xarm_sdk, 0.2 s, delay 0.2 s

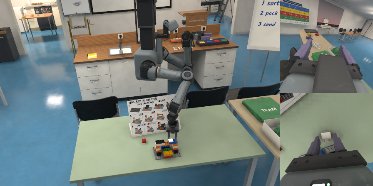R 305 -513 795, 0 0 -100, 98 17 0, 44. L 518 127 1421, 99 -15 2, -15 -99 3, 94. Base. Camera 518 -1903 2014, -27 82 -50, 96 28 -6
right.set_servo_cartesian([305.3, -513.2, 794.7, -180.0, 0.0, 100.1])
right.set_gripper_position(395)
left.set_servo_cartesian([518.1, 127.1, 1421.3, 58.2, -88.2, 112.9])
left.set_gripper_position(850)
base.move(0.0, 0.0, 0.0)

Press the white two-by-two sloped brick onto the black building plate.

right.set_servo_cartesian([305.2, -512.9, 776.5, -180.0, 0.1, 99.5])
right.set_gripper_position(34)
left.set_servo_cartesian([518.0, 127.2, 1421.3, 58.0, -88.2, 113.1])
base.move(-0.1, 0.0, 0.0)
